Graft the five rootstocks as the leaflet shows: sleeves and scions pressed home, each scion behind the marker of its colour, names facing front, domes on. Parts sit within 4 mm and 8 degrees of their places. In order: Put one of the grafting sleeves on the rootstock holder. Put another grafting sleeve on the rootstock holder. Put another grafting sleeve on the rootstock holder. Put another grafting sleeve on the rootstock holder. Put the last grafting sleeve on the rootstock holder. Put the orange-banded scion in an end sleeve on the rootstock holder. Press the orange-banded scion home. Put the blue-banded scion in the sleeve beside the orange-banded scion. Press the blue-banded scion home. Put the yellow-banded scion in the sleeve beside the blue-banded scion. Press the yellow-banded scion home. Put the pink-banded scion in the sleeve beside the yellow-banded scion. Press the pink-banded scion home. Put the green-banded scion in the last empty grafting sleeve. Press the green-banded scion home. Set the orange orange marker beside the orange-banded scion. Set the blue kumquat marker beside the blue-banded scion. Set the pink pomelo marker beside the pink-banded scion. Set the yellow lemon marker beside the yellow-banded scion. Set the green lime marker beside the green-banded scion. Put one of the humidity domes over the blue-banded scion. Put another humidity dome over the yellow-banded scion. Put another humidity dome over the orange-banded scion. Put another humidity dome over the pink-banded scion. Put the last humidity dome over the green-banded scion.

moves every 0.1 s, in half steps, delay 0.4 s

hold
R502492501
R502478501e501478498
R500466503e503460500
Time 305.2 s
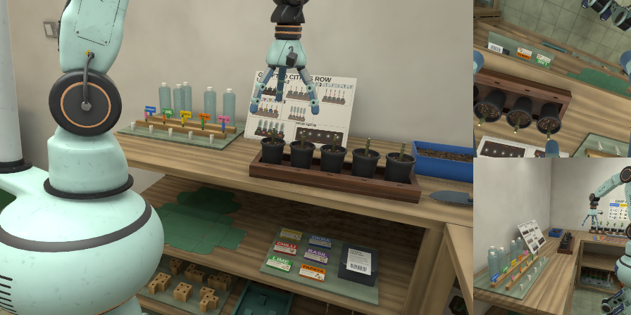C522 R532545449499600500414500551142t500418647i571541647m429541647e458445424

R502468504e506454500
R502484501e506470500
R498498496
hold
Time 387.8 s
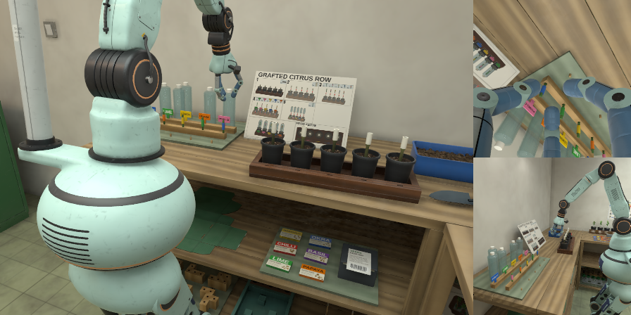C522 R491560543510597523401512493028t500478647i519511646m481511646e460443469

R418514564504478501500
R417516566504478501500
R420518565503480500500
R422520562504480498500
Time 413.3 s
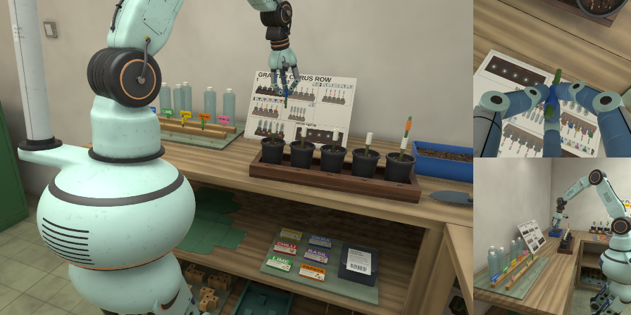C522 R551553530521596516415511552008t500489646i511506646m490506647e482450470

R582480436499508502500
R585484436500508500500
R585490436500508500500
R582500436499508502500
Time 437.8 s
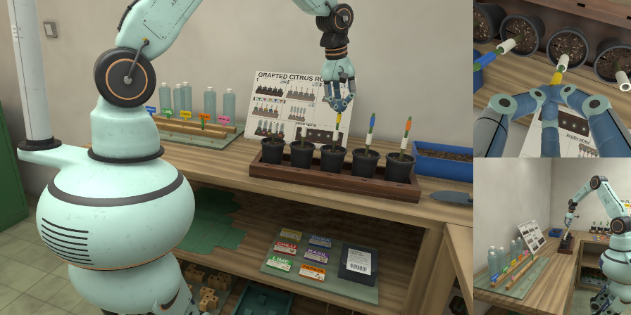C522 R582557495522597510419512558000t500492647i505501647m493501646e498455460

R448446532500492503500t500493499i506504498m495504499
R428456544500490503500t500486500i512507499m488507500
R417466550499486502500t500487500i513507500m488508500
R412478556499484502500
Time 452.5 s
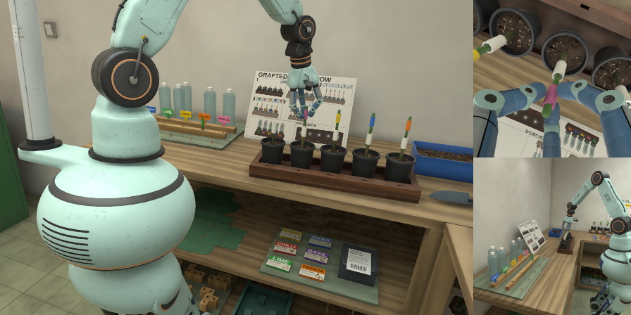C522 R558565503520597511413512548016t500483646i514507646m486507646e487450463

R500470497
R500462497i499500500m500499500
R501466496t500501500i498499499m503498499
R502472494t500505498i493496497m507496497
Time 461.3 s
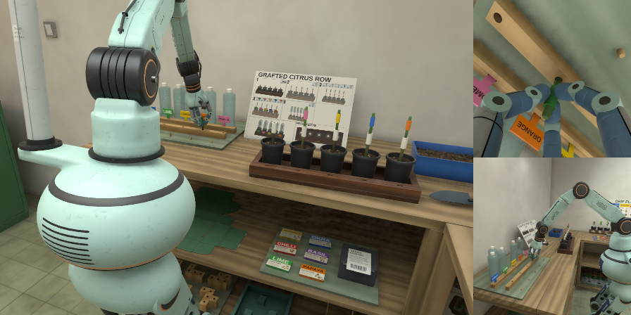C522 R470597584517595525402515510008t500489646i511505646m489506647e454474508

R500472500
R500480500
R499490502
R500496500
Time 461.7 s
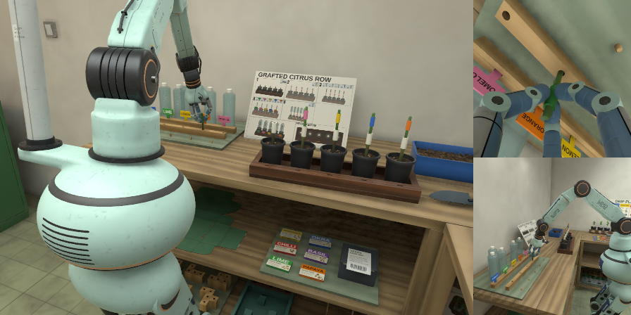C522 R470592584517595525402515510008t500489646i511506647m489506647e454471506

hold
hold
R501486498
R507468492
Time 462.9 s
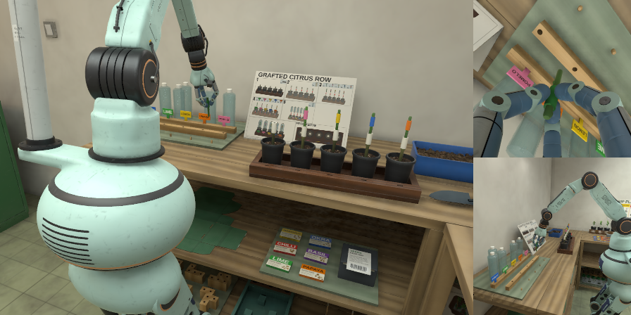C522 R480573573518595525402515513008t500489646i510506647m489506646e458457492

R567458426497508500500
R567460423497508500500
R567462423497510500500
R567462426496510502500
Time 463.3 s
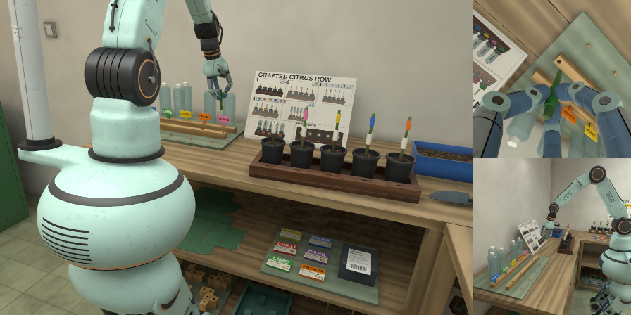C522 R494562557517596523403513518008t500489646i510506647m489506646e461448478

R567460426497508503500
R568464424499508502500
R569474423497508500500
R569488423497506500500
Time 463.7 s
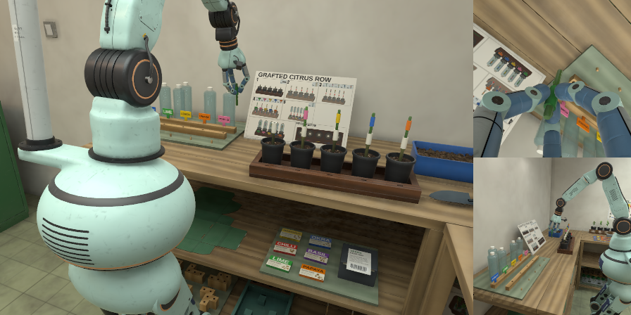C522 R508554540518596521404512525008t500489646i510506647m489506646e463442466

R567506426497506500500
R562522432497506500500
R549534447
R534540461498504499500
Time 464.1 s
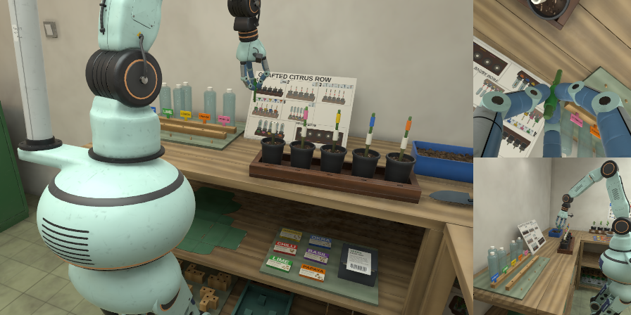C522 R523548523517597519405511530008t500489646i510506647m489506646e464439458

R520538477
R508530491
R501516498
hold
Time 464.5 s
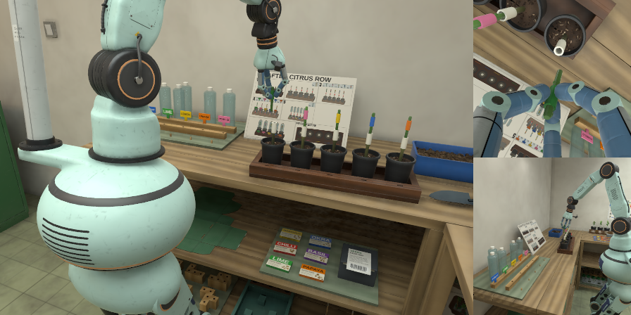C522 R534554511517597518406511533008t500489646i510506647m489506646e470441457

hold
R500500500
R500506500
R498510499
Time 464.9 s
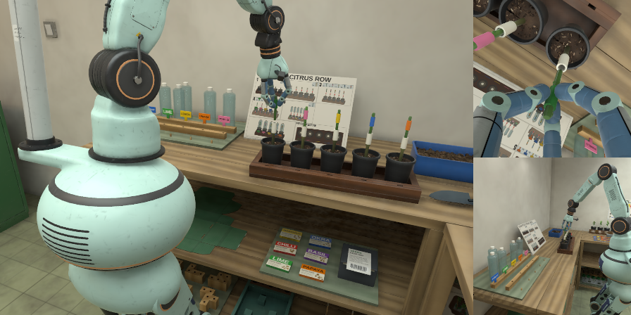C522 R535558510518597518406511533008t500489646i510506647m489506646e472442459

R497512500
R499510502
R500510500
R500512500
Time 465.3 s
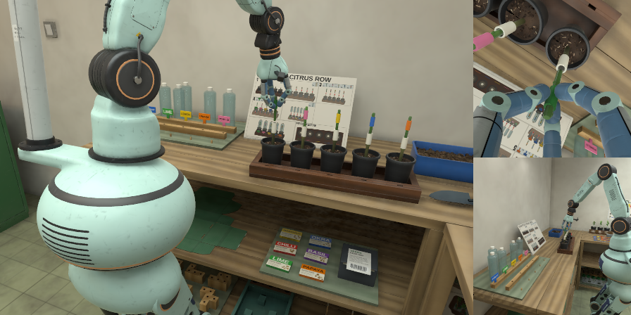C522 R535560510518597518406511533008t500489646i510506647m489506646e472442459

R502512501
R502512501
R501512498
R501512498
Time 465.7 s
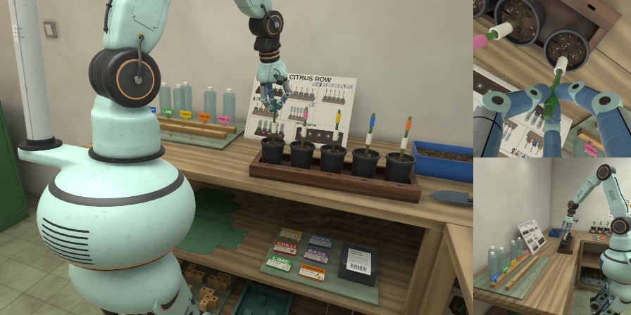C522 R535562510518597518406511533008t500489646i510506647m489506646e473443460

R500508500
R500500500
hold
hold
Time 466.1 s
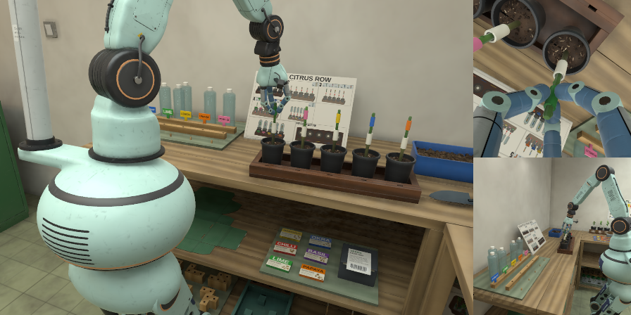C522 R535565510518597518406511533008t500489646i510506646m489506646e475444461

hold
hold
hold
Rt500507497m510493494
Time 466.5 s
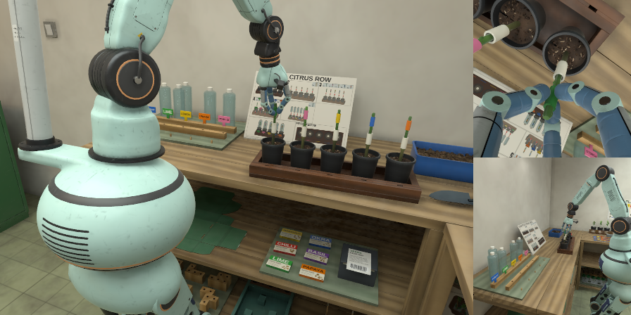C522 R535564510518597518406511533008t500489646i510506646m489506646e475443461

Rt500503498i495497497m505497497
Rt500499500i501500500m500501500
Rt500498500i502501500m498501500
Rt500496500i504502500m496502500
Rt500495500i504503500m496503500
Rt500495500i504503500
Rt500497500i502502500m498501500
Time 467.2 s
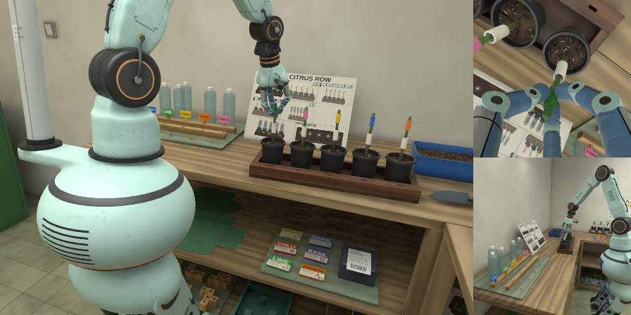C522 R535564510518597518406511533010t500487646i512506647m488507647e475443461

hold
R500494500
R500482500
R498470499
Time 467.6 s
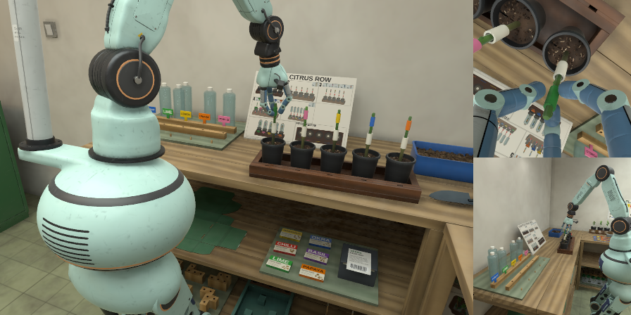C522 R535565510518597518406511533020t500482646i515509647m484509647e475444461

R498464499t500501500i499499500m501500500
R501466498t500502499i497498499m503499499
R500472497t500506498i493496497m507496497
R500482497t500502499i497499499m502498499
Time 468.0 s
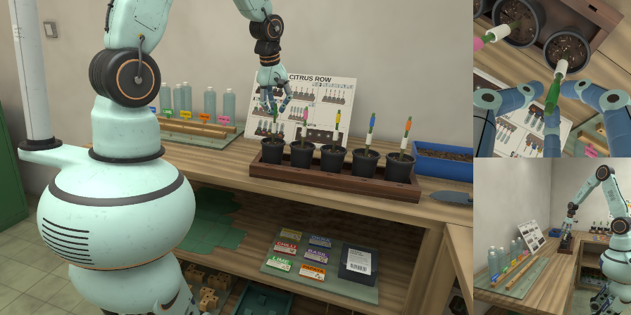C522 R535562510518597518406511533021t500482646i516509646m484509646e473442460

Rt500505498i494497497m506496497
Rt500499500i500500501m500500501
Rt500503499i496497498m505498498
Rt500500502i500500502m500500502
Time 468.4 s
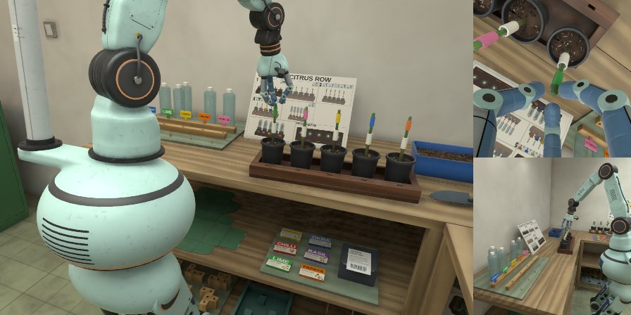C522 R535555510518597518406511533013t500485645i512507645m488507645e470441457

Rm501500502
Rt500501502i500500503
Rt500503501i498499501m502499501
Rt500504500i497498500m504498500
Rt500505500i495497500m504497500
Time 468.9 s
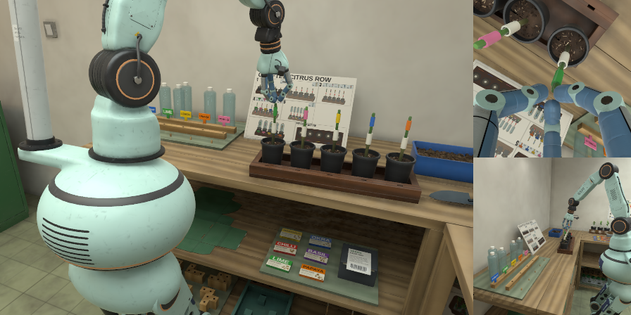C522 R535555509518597518406511533007t500487645i509505645m491505645e470441457

Rt500505500m504497500
R500502500t500505500i496498500m504498500
R500506500t500504498i495497497m505497497
R500510500t500505497i493496496m507496496
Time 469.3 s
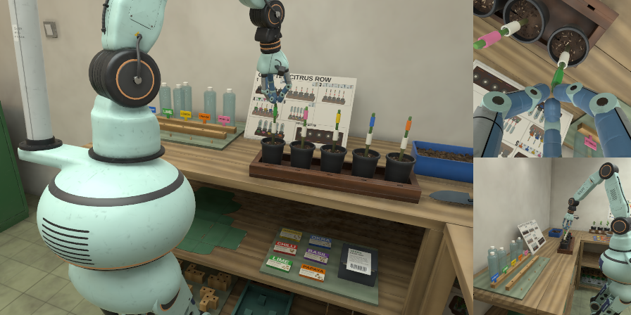C522 R535555509518597518406511533003t500490647i508505647m492505647e470441457

R500514500t500505497
R500516500m507496497
R500518500
R500520500t500507497i491496496m510497496
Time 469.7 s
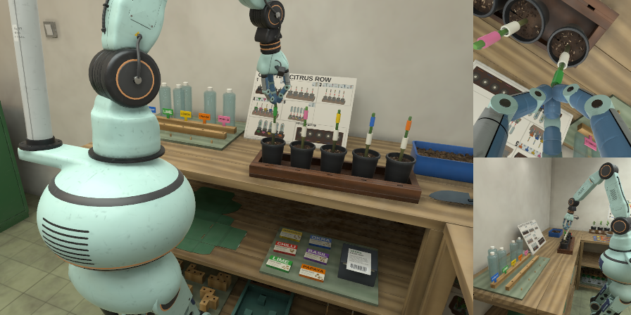C522 R535556509518597518406511533000t500492647i506504648m493504648e470441458

R500522500t500508497m510496496
Ri491496495
hold
Rt500508496
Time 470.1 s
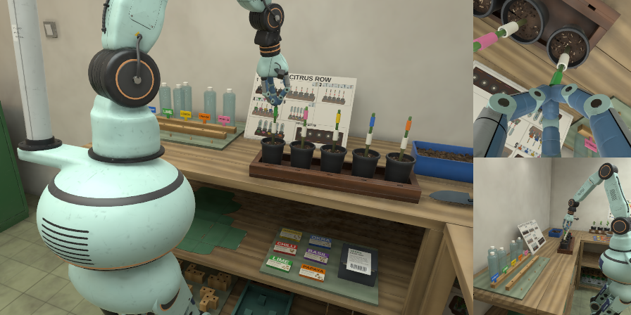C522 R535557510518597518406512533000t500492647i506502647m493502646e471441458

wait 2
R503506500
R502490501497502503500
R499470504500504503500
R494450510500506503500i491496495m509496495
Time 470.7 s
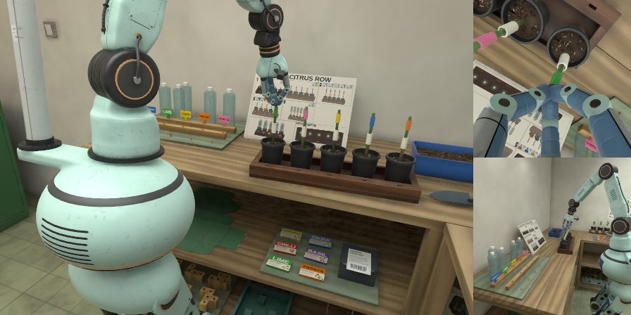C522 R535557510519596519406512533000t500492648i505501647m493501646e471441458

R481446526500512503500t500503497i496499497m504499496
R468450546503516503500t500493499i506504499m494504499
R454462566505522504500t500487499i512508499m488508499
R445474576505528507500t500487500i512508500m488508500
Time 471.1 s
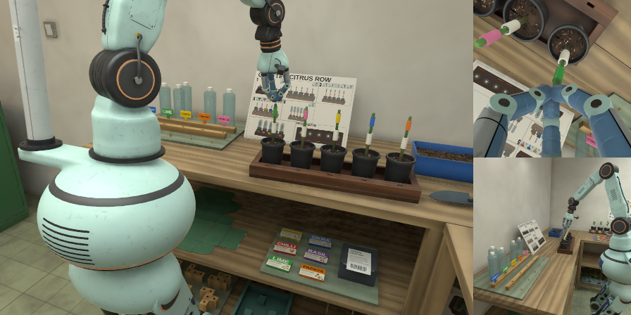C522 R535551511517597517407510536000t500492647i506502647m494502647e468440456

R442490582506530508500
R442504582508532509500
R445516579508534509500
R446524575506534508500
